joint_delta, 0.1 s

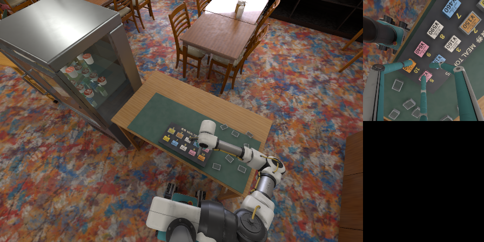R joints 57 32 -76 125 66 -101 97, 422 -34 88, -5 2 -100, 98 -18 -5, 49, tips 0 -42 199, 21 12 200, -22 13 200. Torso joints 420. Base. Camera 49 9 1128, 47 11 -88, 23 -97 0

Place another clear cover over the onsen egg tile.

R473608504592484513462499i500500500m500500500 B500500500
